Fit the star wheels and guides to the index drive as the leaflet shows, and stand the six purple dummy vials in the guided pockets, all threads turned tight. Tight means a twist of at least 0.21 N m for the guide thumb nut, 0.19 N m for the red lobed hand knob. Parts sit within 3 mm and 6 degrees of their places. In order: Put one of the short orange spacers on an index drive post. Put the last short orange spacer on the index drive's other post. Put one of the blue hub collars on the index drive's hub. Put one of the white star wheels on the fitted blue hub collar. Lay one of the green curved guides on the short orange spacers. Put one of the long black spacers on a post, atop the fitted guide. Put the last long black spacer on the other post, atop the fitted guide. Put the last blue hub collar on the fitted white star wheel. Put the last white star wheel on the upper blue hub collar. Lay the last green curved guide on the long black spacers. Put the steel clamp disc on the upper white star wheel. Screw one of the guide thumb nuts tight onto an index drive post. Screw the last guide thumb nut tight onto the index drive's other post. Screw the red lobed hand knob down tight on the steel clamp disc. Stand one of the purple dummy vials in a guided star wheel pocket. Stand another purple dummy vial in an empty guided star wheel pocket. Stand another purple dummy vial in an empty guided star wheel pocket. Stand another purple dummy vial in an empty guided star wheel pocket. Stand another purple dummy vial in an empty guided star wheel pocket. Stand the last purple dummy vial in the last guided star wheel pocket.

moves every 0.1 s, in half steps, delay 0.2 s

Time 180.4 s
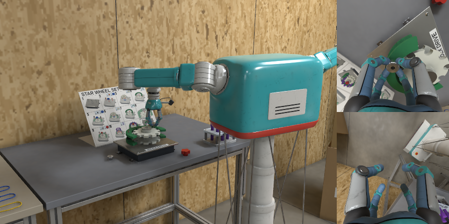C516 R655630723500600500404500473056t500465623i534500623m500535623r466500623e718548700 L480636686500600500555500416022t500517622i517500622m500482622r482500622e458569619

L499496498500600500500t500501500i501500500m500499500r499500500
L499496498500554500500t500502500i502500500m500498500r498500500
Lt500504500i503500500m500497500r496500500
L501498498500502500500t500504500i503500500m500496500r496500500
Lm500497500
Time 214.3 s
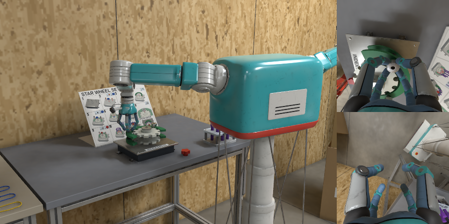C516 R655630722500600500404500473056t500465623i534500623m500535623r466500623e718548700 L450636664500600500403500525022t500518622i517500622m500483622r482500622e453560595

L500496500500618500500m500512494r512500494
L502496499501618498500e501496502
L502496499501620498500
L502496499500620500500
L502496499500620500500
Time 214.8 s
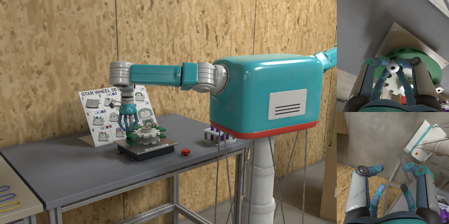C516 R655630722500600500404500473056t500465623i534500623m500535623r466500623e718548700 L450636664500600500490500600022t500518622i517500622m500483622r482500622e453560595

L502496499499620498500
L502496499499618498500
L502496499501618498500
L501496498501620498500e501494502
L499496498500620500500i488500494m499514493r513500493
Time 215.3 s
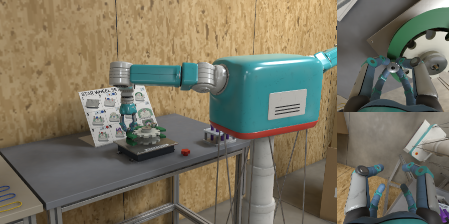C516 R655630722500600500404500473056t500465623i534500623m500535623r466500623e718548700 L450636664500600500579500562022t500518622i517500622m500483622r482500622e453561595

L499496498500620500500i489500495m499512494r512500494
L499496498499618498500m499512494
L499496498499618498500m499513494r513500494
L499496498500620500500t500494497i491500496m499510496r510500496
L499496498502620499500t500498499i497500499m500503499r503500499
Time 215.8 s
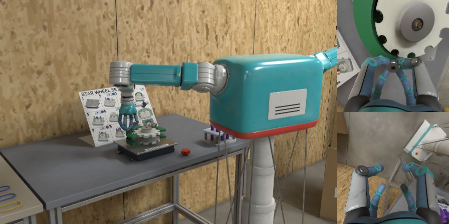C516 R655630722500600500404500473056t500465623i534500623m500535623r466500623e718548700 L450636664500600500584500446022t500518622i517500622m500483622r482500622e453561595

L499496498499610498500t500501500i501500500m500499500r499500500
L499498498500570500500t500502500i502500500m500498500r498500500
L500498500500526500500t500503500i503500500m500497500r496500500
Lt500504500i503500500m500496500r496500500
Lt500502500
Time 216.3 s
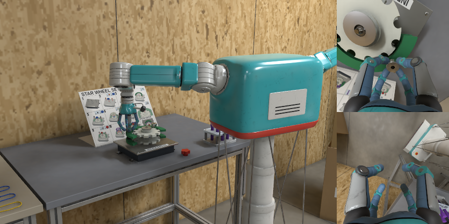C516 R655630722500600500404500473056t500465623i534500623m500535623r466500623e718548700 L450636664500600500524500403026t500520622i520500622m500481623r480500622e453562595

L502498499500492500500t500502500i502500500m500497500r497500500
L502498499500450500500t500502500i503500500m500497500
L501498498500406500500t500502501e501494502
L501498498501386502500i502500501r498500501
L499496498501382502500
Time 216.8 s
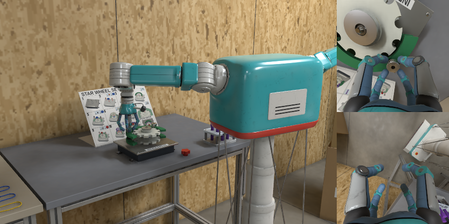C516 R655630722500600500404500473056t500465623i534500623m500535623r466500623e718548700 L450636664500600500548500412034t500524622i523500622m500476623r476500623e453561595

L501498498500382500500
L499498498500382500500
L500498500498382501500
L502496499499382502500e501496504
L502496499501382502500
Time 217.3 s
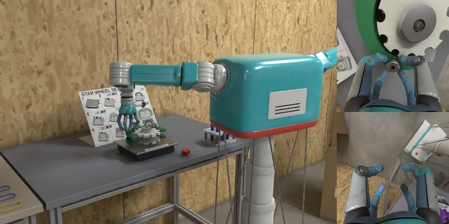C516 R655630722500600500404500473056t500465623i534500623m500535623r466500623e718548700 L450636664500600500599500514036t500525623i525500623m500475623r475500623e453562595

L501496498501382502500
L501498498500382500500
L500498500500382500500
L500498500501382502500e501494504
L501498498499382502500
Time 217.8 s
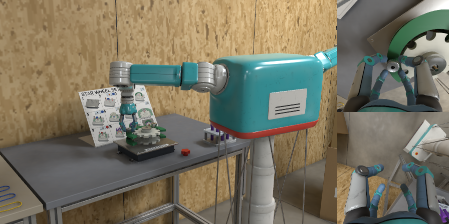C516 R655630722500600500404500473056t500465623i534500623m500535623r466500623e718548700 L450636664500600500542500591036t500525623i525500623m500475623r475500623e453561595

L501496498500382500500
L499498498500380500500
L499498498499380502500
L502498499499382502500
L502496499501382502500
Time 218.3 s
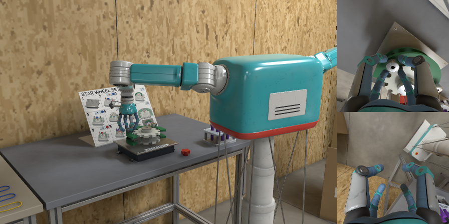C516 R655630722500600500404500473056t500465623i534500623m500535623r466500623e718548700 L450636664500600500437500578036t500525623i525500623m500475623r475500623e453561595

L502498499500382500500e501494502
L499498498500382500500
L500498500501382502500
L500498500501382502500
L502496499500382500500t500495500i495500500m500503501r505500500
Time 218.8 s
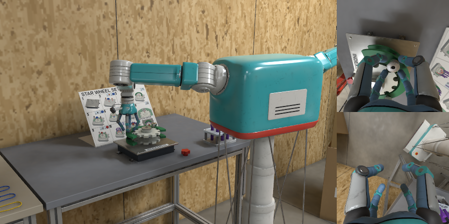C516 R655630722500600500404500473056t500465623i534500623m500535623r466500623e718548700 L450636664500600500402500479036t500525623i525500623m500475623r475500623e453560595

L501496498498382501500m500504501r506500500
L499498498498390501500t500495500i494500500
L500498500500426500500t500498499i498500499m500502499r503500499
L502498499500476500500t500493497i490500496m500510496r510500496
L501498498500540500500t500490495i486500493m500515493r514500493e501494502
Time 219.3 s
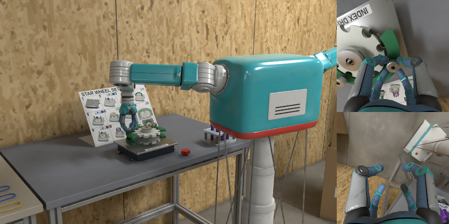C516 R655630722500600500404500473056t500465623i534500623m500535623r466500623e718548700 L450636664500600500473500404027t500520623i520500623m500479623r480500623e453560595

L502496499500592500500t500489496i486500494m500514494r514500494
L502496499502616499500t500490496i486500494m500514494r515500493
L502496499501620498500m500513494
L502496499499620498500
L502496499500618500500t500492496i490500495m500510495r511500495
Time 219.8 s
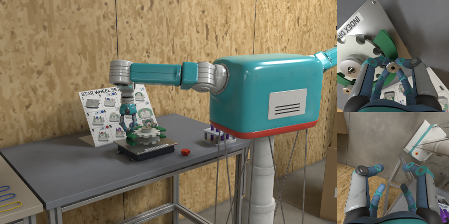C516 R655630722500600500404500473056t500465623i534500623m500535623r466500623e718548700 L450637664500600500414500450022t500517623i517500622m500482622r482500622e453560595

L502496499502618499500t500493497m500509496
L502496499501620498500t500494497i491500496m500508496r509500496
L502496499499620498500t500493497i490500496m500509496r510500496e501494504
L502496499500620500500t500494498i492500497m500508497r508500497
L502496499502620499500
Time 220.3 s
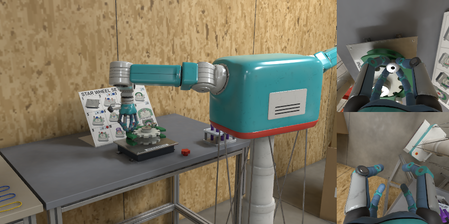C516 R655630722500600500404500473056t500465623i534500623m500535623r466500623e718548700 L450637664500600500411500546022t500518623i518500622m500482622r482500622e453560596

L501496498501618498500m500507497
L501498498499618498500t500494497m500508496
L502498499500620500500t500496498i494500498m500505498r506500498
L502498499500620500500t500497498i496500498m500504498r504500498
L499498498499618498500
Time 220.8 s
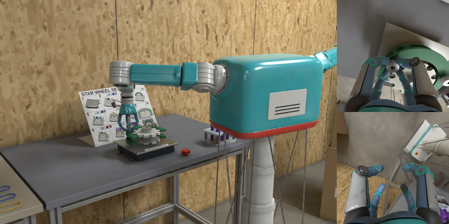C516 R655630723500600500404500473056t500465623i534500623m500535623r466500623e718548700 L450637664500600500502500600022t500518623i518500623m500482622r482500623e453561595

L499498498499618498500t500497499
L499496498501620498500t500495498i493500497m500507497r507500497e501496502
L499496498501620498500t500493497i490500496m500509496r510500496
L499496498502620499500m500510495r511500495
L500496500500620500500m500509496r510501496
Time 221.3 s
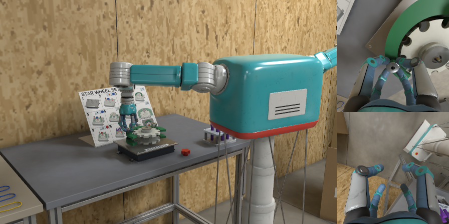C516 R655630722500600500404500473056t500465623i534500623m500535623r466500623e718548700 L450637664500600500591500542023t500518623i518500623m500482622r482500623e453561595

L500496500500618500500i491501496r509501496
L500496500500618500500
L499496498502620499500t500495498i494500497m500506497r507500497
L499496498499620498500t500498499i498500499m500502499r502500499e501498502
L500496500499610498500t500501500i501500500m500499500r499500500
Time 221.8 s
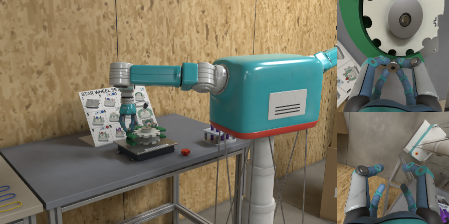C516 R655630722500600500404500473056t500465623i534500623m500535623r466500623e718548700 L450637664500600500578500437022t500518623i518500622m500482622r482500623e453562595

L500498500500570500500t500502500i502500500m500498500r498500500
Lt500503500i503500500m500497500r496500500
L499498498500504500500t500504500i504500500m500495500r495500500
Li504500500m500497500
Lt500503500m500497500r497500500
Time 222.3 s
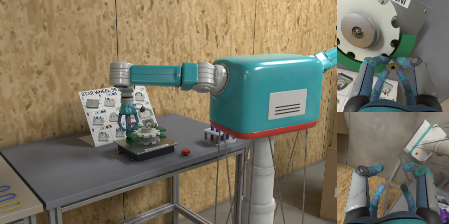C516 R655630722500600500404500473056t500465623i534500623m500535623r466500623e718548700 L450637664500600500524500403028t500521623i521500623m500480622r479500623e453562595

L502498499500492500500t500502500i502500500m500498501
L502498499500450500500i502500500m500498501
L502498499500406500500r499500500
L501498498501386502500e501496502
L501496498501382502500
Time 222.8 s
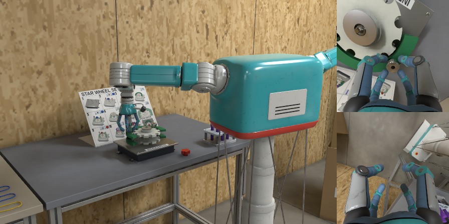C516 R655630722500600500404500473056t500465623i534500623m500535623r466500623e718548700 L450637664500600500557500418036t500525623i525500623m500476623r476500623e453562595

L499496498500382500500
L499498498500382500500m500499500
L502498499498382501500
L502498499498382501500
L502498499501382502500e501496502
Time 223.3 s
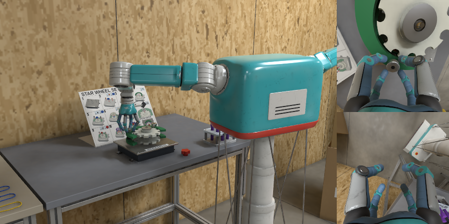C516 R655630722500600500404500473056t500465623i534500623m500535623r466500623e718548700 L450637664500600500599500514036t500525623i525500623m500475623r475500623e453562595

L501498498501382502500
L499496498501382502500
L499496498501382502500
L500496500500382500500
L502498499500382500500e501496502
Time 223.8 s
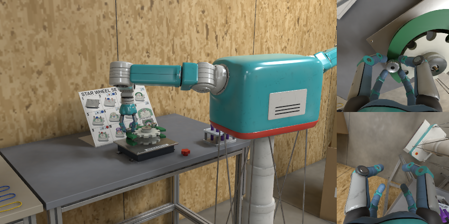C516 R655630722500600500404500473056t500465623i534500623m500535623r466500623e718548700 L450637664500600500542500591037t500525623i525500623m500475623r475500623e453561595

L502498499498382501500
L501496498499382502500
L500498500501382502500
L499498498501380502500
L499498498500380500500e501496502
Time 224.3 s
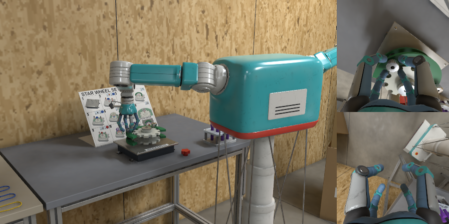C516 R655630722500600500404500473056t500465623i534500623m500535623r466500623e718548700 L450637664500600500430500571037t500525623i525500623m500475623r475500623e453561595

L502498499500382500500
L502496499501382502500
L501498498498382501500
L499498498498382501500
L500498500501382502500t500496500i497500500m500504500r503500500
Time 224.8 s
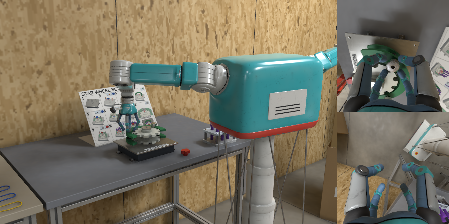C516 R655630722500600500404500473056t500465623i534500623m500535623r466500623e718548700 L450637664500600500402500479037t500525623i525500623m500475623r475500623e453560595

L502496499501382502500i496500500m500505500r504500500e501494502
L501496498500390500500t500496500
L500498500500426500500t500496500i496500500m500505500r504500500
L500498500500476500500t500496500i496500500m500505500r504500500
L500498500500538500500i496500500r504500500
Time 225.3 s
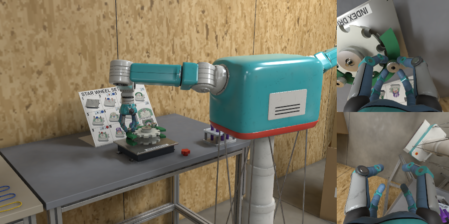C516 R655630722500600500404500473056t500465623i534500623m500535623r466500623e718548700 L450637664500600500473500404027t500520623i521500623m500479623r479500623e453560596

L500496500500586500500t500491495i487500494m500514493r514500494
L502498499500606500500t500482490i476500485m500526484r525500485
L501498498499612498500t500485491i479500487m500522486r521500487
L501496498501612498500t500487493i483500490m500519489r518500490
L501494498501612498500i483500491r517500490e501492502
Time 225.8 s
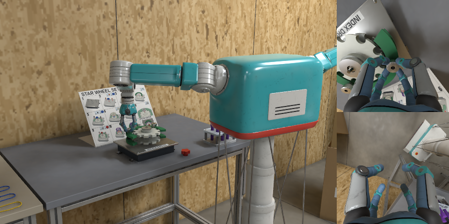C516 R655630723500600500404500473056t500465623i534500623m500535623r466500623e718548700 L450637664500600500416500445020t500517622i517500621m500483622r483500622e453561596

L502494499500612500500
L500496500500612500500t500486493i481500490m500520488r520500489
L502494499502612499500t500487493i482500490m500519489r518500490
L502494499502610499500
L500496500500610500500
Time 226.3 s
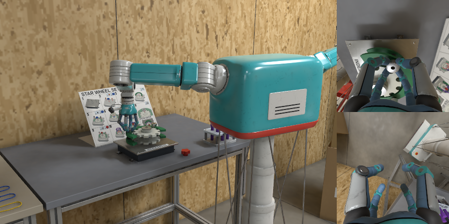C516 R655630722500600500404500473056t500465623i534500623m500535623r466500623e718548700 L450637664500600500407500536020t500517622i517500622m500483622r483500622e453560596

L500494500499612498500
L500494500499612498500
L500496500502612499500
L502494499502612499500t500486492i481500489m500521487r519500489
L502494499499612498500t500484491i478500487m500524485r522500487e501492504
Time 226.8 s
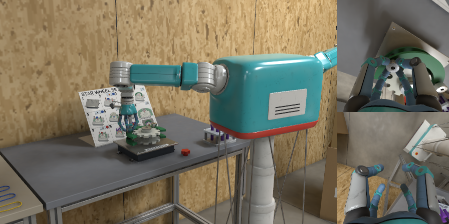C516 R655630722500600500404500473056t500465623i534500623m500535623r466500623e718548700 L450637664500600500484500599020t500517622i517500622m500483622r483500622e453561595

L500496500499612498500t500487493i482500490m500520488r518500490
L500494500502612499500
L502494499502610499500t500486492i481500489m500521487r520500488
L500494500500610500500i482500490m500520488r519500489
L500494500500612500500
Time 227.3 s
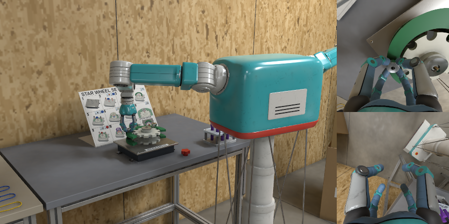C516 R655630722500600500404500473056t500465623i534500623m500535623r466500623e718548700 L450637664500600500583500555020t500517622i517500622m500483622r483500622e453561595

L500494500499612498500i481500489m500522487r520500488
L499494498499612498500t500483490i478500486m500524484r523500485
L500494500500612500500t500485492i481500489m500522487r520500488
L500494500500612500500t500483490i478500486m500524484r523501485
L499494498502606499500t500481488i475501484m500527482r526501483
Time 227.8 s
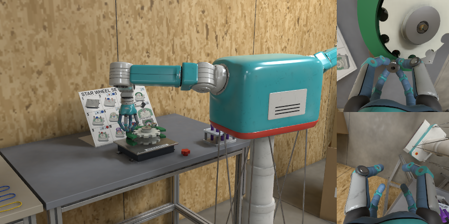C516 R655630722500600500404500473056t500465623i534500623m500535623r466500623e718548700 L450637664500600500594500466020t500517622i517500621m500484622r483500622e453562595

L499494498502568499500t500480487i473501482m500528480r527501481
hold
L500494500498506501500m500529480r528501481
Lt500479487i472501481m500530479
Lt500478486i472501480m500530478r529501480
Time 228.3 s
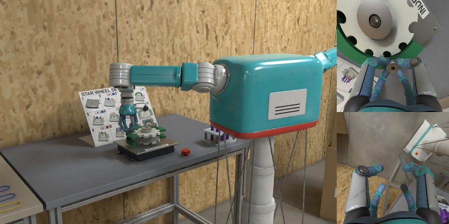C516 R655630722500600500404500473056t500465623i534500623m500535623r466500623e718548700 L450637664500600500559500419020t500517622i517500621m500484622r483500621e453562595

Lt500483490i477501486m500524485r523501486
Re500502500 L500494500500500500500t500494497i492500496m500509496r509500496e500490500
L500494500500498500500t500501500i501500500m500499500r499500500
L499494498500496500500t500502500i502500500m500498500r498500500
L501496498500488500500t500502500i503500500m500497500r497500500
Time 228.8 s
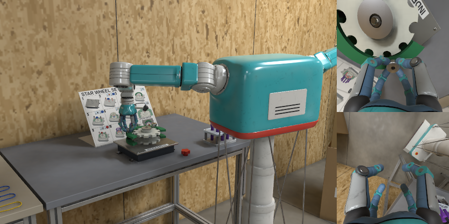C516 R655630722500600500404500473056t500465623i534500623m500535623r466500623e718548700 L450637664500600500560500420023t500519622i518500622m500482622r481500622e453561596

L501498498500450500500t500502500i503500500m500497500r497500500
L501498498501410502500
L501498498501390502500t500502500i502500500m500496500r498500500
L501498498500386500500t500497501i498500501m500502501r502500501
L501498498500386500500
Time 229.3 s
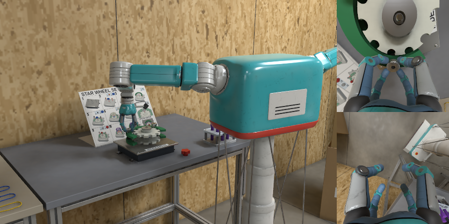C516 R655630722500600500404500473056t500465623i534500623m500535623r466500623e718548700 L450637664500600500597500476030t500522622i522500622m500478622r478500622e453561595

L502498499500392500500r503500501
L500498500500428500500t500499500i499500500m500501500r501500500
L500498500500476500500t500493497i491500496m500510496r509500496
L501498498500536500500t500485492i481500490m500520489r520500489e501496502
L501498498500584500500t500481489i476500485m500526484r526500484
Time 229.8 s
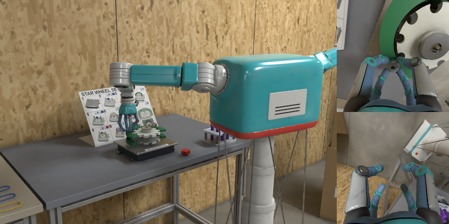C516 R655630722500600500404500473056t500465623i534500623m500535623r466500623e718548700 L450637664500600500594500535024t500519623i518500622m500481623r481500623e453562595

L500496500500606500500t500485492i480500489m500521488r521500489
L500496500500602500500i482500491m500519490r518500491
L500496500500564500500t500483490i478500487m500523486r522500487
L500496500500524500500t500480488i474500484m500527483r526500483
Li473500483m500528482r527500482
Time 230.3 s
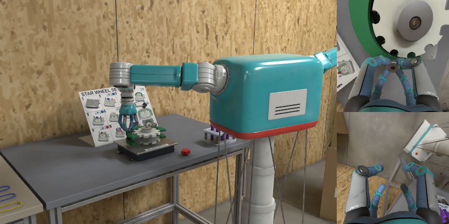C516 R655630722500600500404500473056t500465623i534500623m500535623r466500623e718548700 L450637664500600500593500464021t500517622i517500621m500483622r483500622e453562595

hold
Lt500484491i480500488m500522487r521500488
Lt500494498i493500497m500508497r508500497
L500494500t500501500i501500500m500499500r499500500
L500492500t500502500i502500500m500498500r498500500
L499490498t500503500i503500500m500497500r497500500
L501480498t500503500i504500500m500496500r497500500
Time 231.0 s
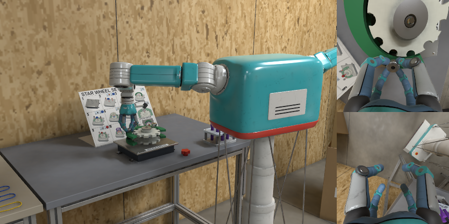C516 R655630722500600500404500473056t500465623i534500623m500535623r466500623e718548700 L450637664500600500593500463025t500520623i519500622m500481623r480500623e453562595

L506470498t500505500i505500501m500495500r496500500
L530462496500494500500m500495500r496500500
L558462491500488500500t500504500i504500501m500495501r496500501
L582476488500482500500t500510500i511500501m500489501r489500501
L594490487500478500500e501490504
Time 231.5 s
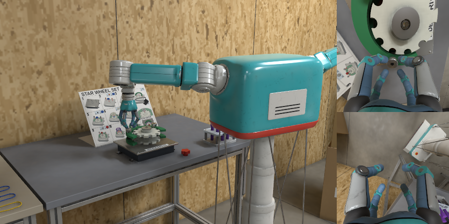C516 R655630723500600500404500473056t500465623i534500623m500535623r466500623e718548700 L456629663500600500594500466037t500525623i524500623m500475623r476500623e453558593

L600496487500476500500m500493500e501492510
L600498487500476500500
L602498487499476498500
L602496487499478498500
L600496487500478500500
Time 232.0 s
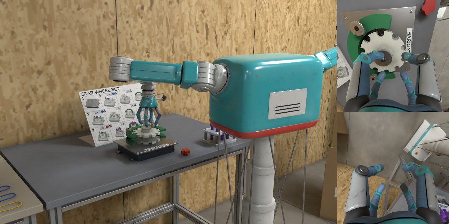C516 R655630722500600500404500473056t500465623i534500623m500535623r466500623e718548700 L480628660499600500599501485055t500534623i534500623m500466623r466500624e453557596

L600498487500476500500
L600502487500476500500
L596512488500476500500e512524567
L578540489500482500500
L554566492499488498500
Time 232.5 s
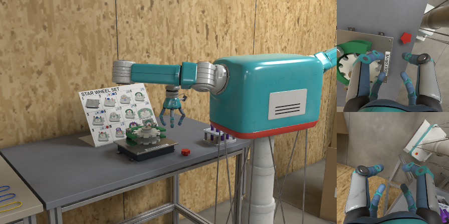C516 R655630722500600500404500473056t500465623i534500623m500535623r466500623e718548700 L510630657499600500600501508055t500534623i534500623m500466623r466500624e456563611

L528582495499492498500
L510582497
L501562498
L499536498
L500518500
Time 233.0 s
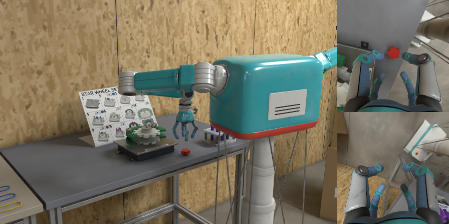C516 R655630722500600500404500473056t500465623i534500623m500535623r466500623e718548700 L517648656500600499599500515055t500534623i534500623m500466623r466500624e459578618

hold
L501500498
hold
L499498498
hold
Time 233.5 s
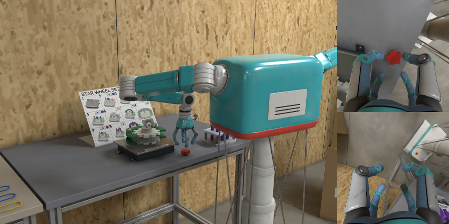C516 R655630722500600500404500473056t500465623i534500623m500535623r466500623e718548700 L517652656500600500599500515055t500534623i534500623m500466623r466500624e459579617

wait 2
L501510498500496500500
L503522497500492500500
L505534497500492500500
L504538499502492499500
L502530499
